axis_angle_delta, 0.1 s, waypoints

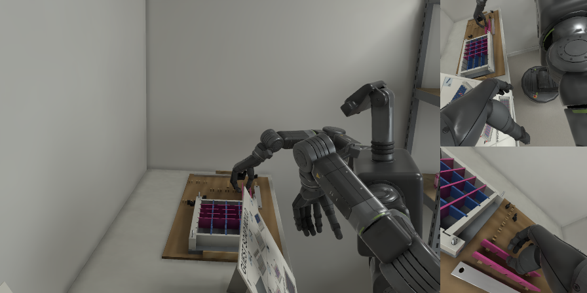R 500 -284 59, 0 0 -100, 98 21 -1, 11, tips 15 34 124, 24 60 125, 6 60 125, -10 40 66, -21 39 60. L 177 322 202, -39 16 -91, -42 84 33, 96, tips 15 12 123, 21 -106 124, 4 -106 125, -13 -107 122, -28 -104 102. Base. Camera 196 1338 659, 23 -94 -25, -97 -25 4

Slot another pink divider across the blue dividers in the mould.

right position: 0.0 0.0 -0.7; rotation: 0.05 -0.48 0.87 0.3; gripper: 1.2; thumb: 0.0 0.0 0.0; index: 0.0 0.0 0.0; middle: 0.0 0.1 0.0; ring: 0.0 0.0 0.0; little: 0.0 0.0 0.0
left position: -0.1 0.1 0.0
base: 0.0 0.0 0.0
